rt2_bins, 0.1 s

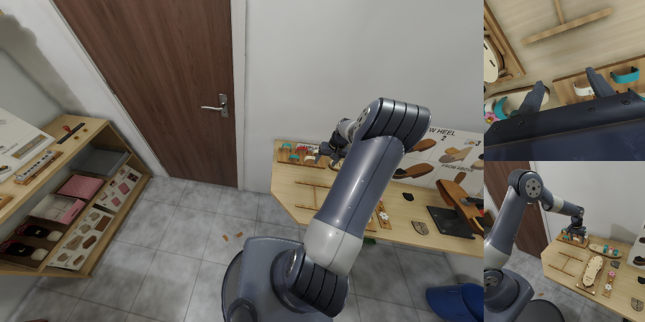R 570 -162 109, 0 0 -100, 2 100 0, 74. Base. Camera 15 166 760, 60 10 -79, 17 -99 0

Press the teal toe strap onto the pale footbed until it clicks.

0 137 145 128 128 129 129 94 128 128 128
